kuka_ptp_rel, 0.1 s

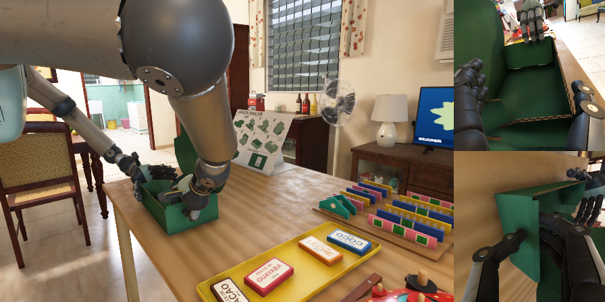R joints 79 60 -117 110 -21 16 48, 435 -120 78, 2 75 -67, 2 67 75, 13, tips 0 -13 144, 23 18 148, 0 18 148, -23 18 148. L joints 47 57 -101 94 11 43 117, 434 88 78, 13 -99 -11, -94 -9 -33, 126, tips 0 73 145, 23 -72 147, 0 -71 147, -23 -71 146. Torso joints 767. Base. Camera 151 -751 411, 55 80 -25, 82 -58 -4

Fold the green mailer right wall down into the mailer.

R: GRIP(0.0)
R: SET_thumb({thumb_x 0.0, thumb_y 3.1, thumb_z -1.6})
R: SET_index({index_x 0.0, index_y -2.0, index_z -1.1})
R: SET_middle({middle_x 0.0, middle_y -2.0, middle_z -1.0})
R: SET_ring({ring_x 0.0, ring_y -2.0, ring_z -1.0})
L: GRIP(125.9)
